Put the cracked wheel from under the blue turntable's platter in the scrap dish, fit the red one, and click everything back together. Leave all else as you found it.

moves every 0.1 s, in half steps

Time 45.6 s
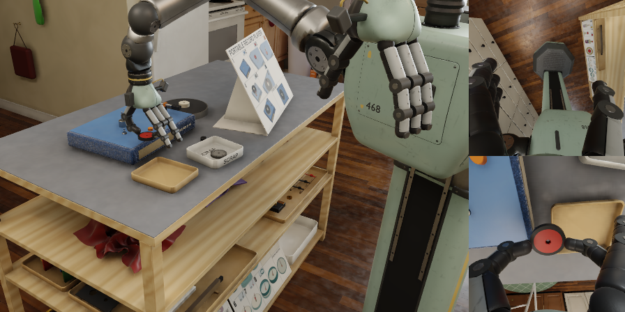C527 R440621515504600498588496452041t500471629i523591638m500530631r477592638e498521553 L542549386500600500443499582126t500576645i523426647m500426647r477426647e618482366

R440458573502496500500i500499501m500496499r500499501
R441462573502496500500i500499501
R445468568500496502500r500499501
R453482556i500500499r500502498
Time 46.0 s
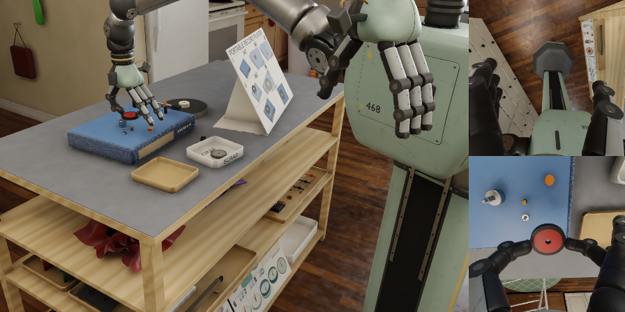C527 R427614530504600498589496455041t500472629i523589639m500530631r477591639e496518548 L542549386499600500443499582126t500576645i523426647m500426647r477426647e618482366

R467496540i500501499r500504497
R485502521r500502498
R499500506r500499500
hold
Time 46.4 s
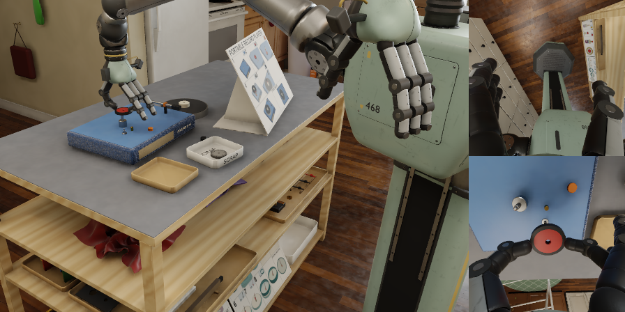C527 R422614536503600498589496455041t500472629i523590638m500530631r477593637e493519545 L542549386500600500443499582126t500576645i523426647m500426647r477426647e618482366

hold
hold
hold
R498524500
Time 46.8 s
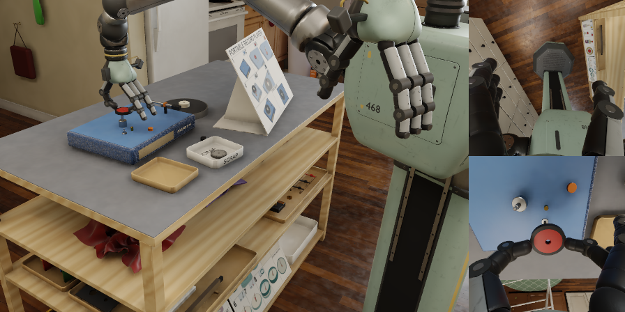C527 R422614536503600498589497455041t500472629i523591638m500530631r477591638e493518545 L542549386500600500443499582126t500576645i523426647m500426647r477426647e618482366

R496550501
R498556502500500498500
R500546500
R502530498
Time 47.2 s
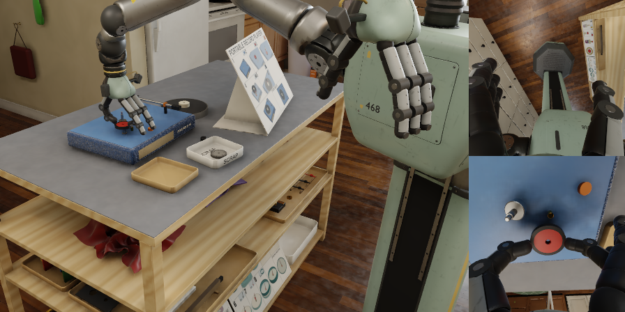C527 R421626536504600498589495455041t500472629i523590638m500530631r477591638e490524545 L542549386500600500443499582126t500576645i523426647m500426647r477426647e618482366

R504516499
R504510499
R504510499
R504510501
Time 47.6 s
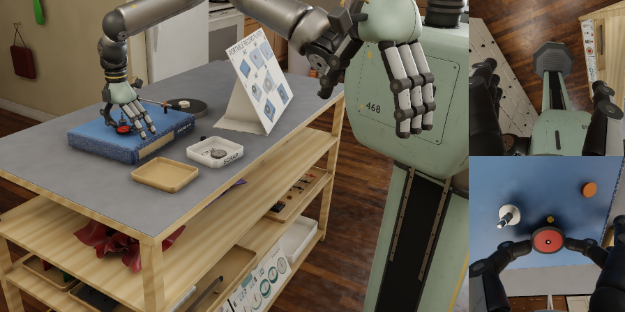C527 R421629536504600498589496455041t500472629i523590638m500530631r477591638e489526545 L542549386499600500443499582126t500576645i523426647m500426647r477426647e618482366

R502508500
R502504498
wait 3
Rt500501499m500498499
R502496500t500499500m500499500
Rm500501500
Rt500499500
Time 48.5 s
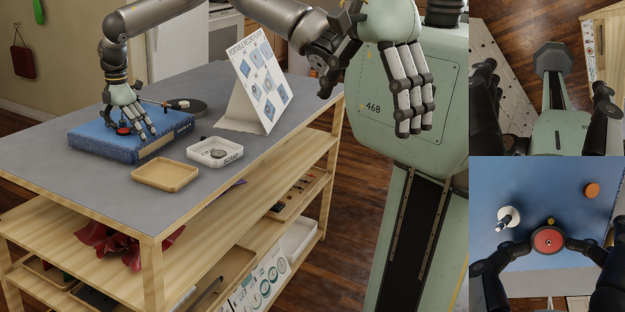C527 R421630536504600498589496455041t500471629i523590638m500530631r477591638e489526545 L542549386500600500443499582126t500576645i523426647m500426647r477426647e618482366

Rt500498500m500502500
R504496499t500498500m500502500
R504492499t500495502i500503498m500503502r500503498
R504488499i500508495m500502501r500507495
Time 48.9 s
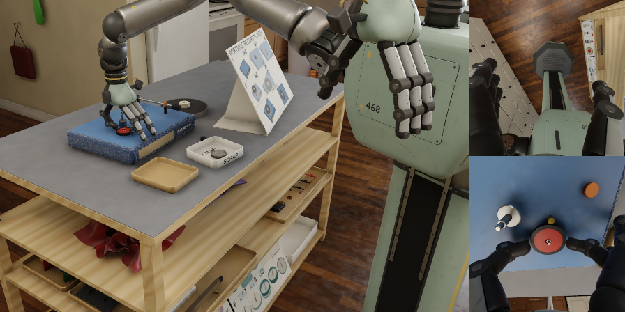C527 R421629536504600498589496455045t500469629i523591638m500532631r477591638e489526545 L542549386500600500443499582126t500576645i523426647m500426647r477426647e618482366

R502482498t500496501i500509493r500508494
R504476501t500504499i500509492m500498498r500509493
R508462502t500509498i500506495m500494498
R518450504t500511499m500491499
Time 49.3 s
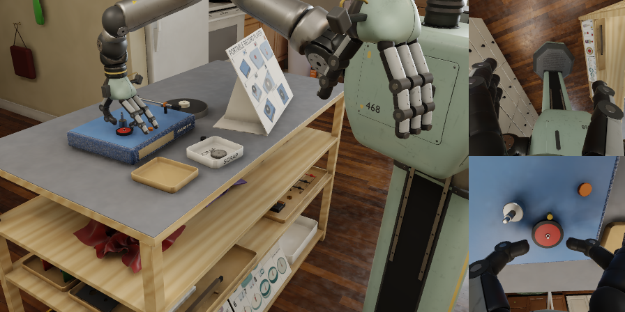C527 R421624536504600498589496455044t500470630i523601630m500531631r477601630e491523545 L542549386500600500443499582126t500576645i523426647m500426647r477426647e618482366

R540448513t500506499m500489499
R564458524t500504500m500495500
R576488528498500498500t500502500m500495500
R574516528e544520562
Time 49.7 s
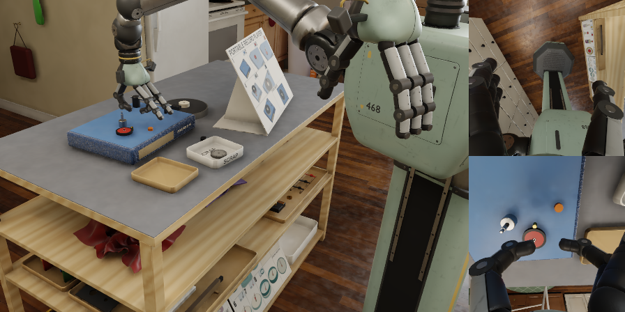C527 R433617540504600498589496455029t500476629i523603629m500523630r477602629e501520556 L543549386500600501443499582126t500576645i523426647m500426647r477426647e618482366

R552536517t500497500m500499500e525530544
R525540505t500501498i500499501m500495498r500499501
R510526500t500500499i500499500m500499500r500501500
Rm500498499
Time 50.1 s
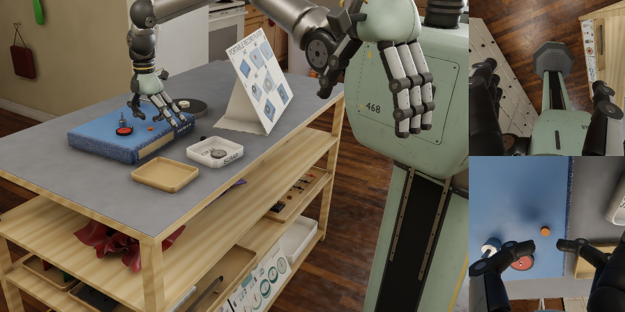C527 R439624543505600498589495455025t500476628i523602630m500519630r477602629e504525563 L542549386500600500443499582126t500576645i523426647m500426647r477426647e618482366

Rt500504499i500498501m500495498r500497503
Rt500501501i500504496m500501501r500499500
Ri500504496r500501499
Ri500504496r500503497
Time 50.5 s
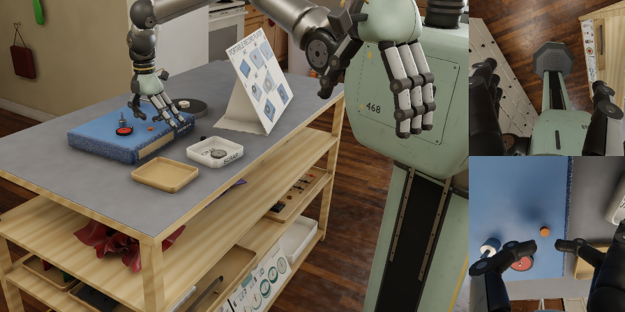C527 R439624543505600498589495455023t500478629i523598633m500519630r477600632e504525563 L543549386499600500443499582126t500576645i523426647m500426647r477426647e618482366

R502508500i500504496r500503497
R502526502i500504496r500504497
R503536503t500504500m500496500r500503497
R504532501t500506500m500495500
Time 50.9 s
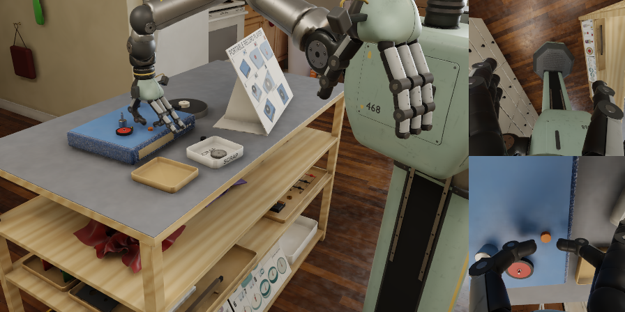C527 R439629543505600498589495455024t500478629i523598633m500520631r477602630e503527563 L542549386500600500443499582126t500576645i523426647m500426647r477426647e618482366

R504522501m500495500r500501499
R502508498m500495500
R504502499t500503500m500495500
Rm500495500
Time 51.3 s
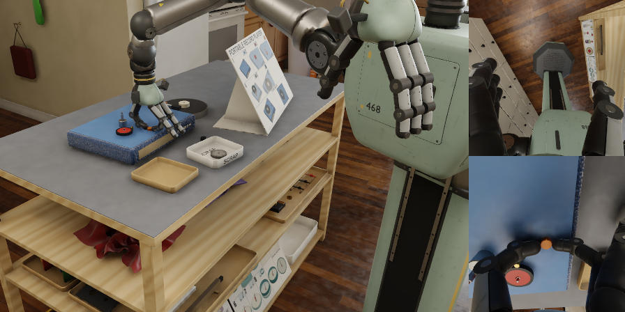C527 R439632543504600498589495455013t500483629i523598633m500514631r477603629e503529563 L543549386499600500443499582126t500576645i523426647m500426647r477426647e618482366

Rt500498500m500499499
Rt500504497i500503497m500491494r500497503
Rt500509494i500501500m500483488r500494505
Rt500513492i500497502m500478484r500494505
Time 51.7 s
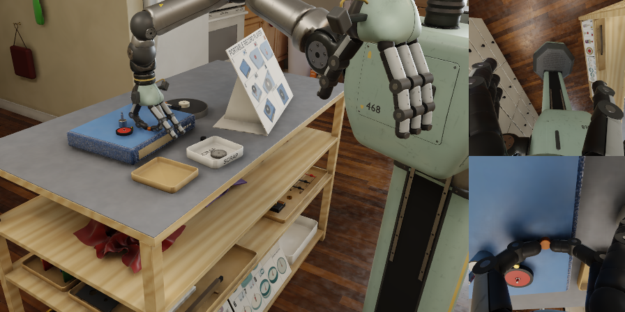C527 R439632543504600498589495455010t500484627i523597634m500511629r477599632e503529563 L542549386500600500443499582126t500576645i523426647m500426647r477426647e618482366

Ri500495504m500480487r500494505
R504496501t500514492i500494505m500478486r500494505
R504490501i500493505r500494505
R504484501i500495503r500493505
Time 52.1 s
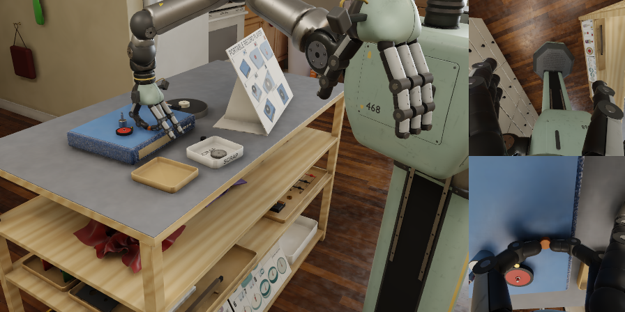C527 R439631543505600498589495455009t500484628i523590639m500511630r477593638e503529563 L542549386500600500443499582126t500576645i523426647m500426647r477426647e618482366

R504476499i500497502
R504470499i500496502
R504474499i500495503r500498501
hold
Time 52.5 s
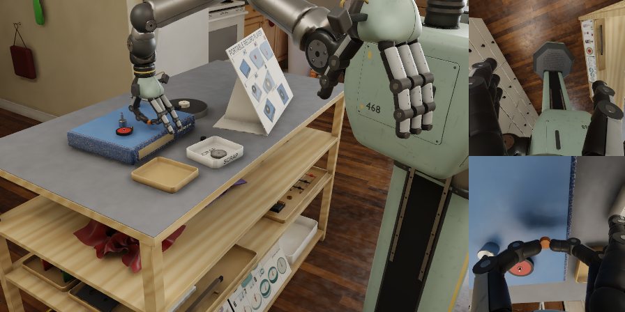C527 R439627543505600498589495455009t500484628i523586641m500511630r477589640e504526563 L542549386500600500443499582126t500576645i523426647m500426647r477426647e618482366

R502496500i500496502r500498501
Rr500497502
Rr500496502
R504484499i500498501
